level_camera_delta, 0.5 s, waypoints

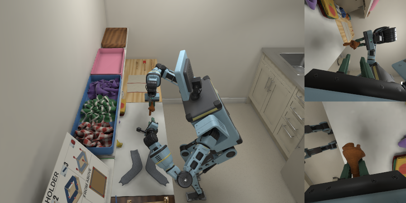R 16 1130 1355, 1 100 -1, -100 1 -3, 19. L 12 1088 1150, 2 16 99, 48 -87 13, 31. Base. Camera 1348, 1 62 78, 100 -2 0

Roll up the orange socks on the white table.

R507534562500500500499 L503506483483507533507 B500500500
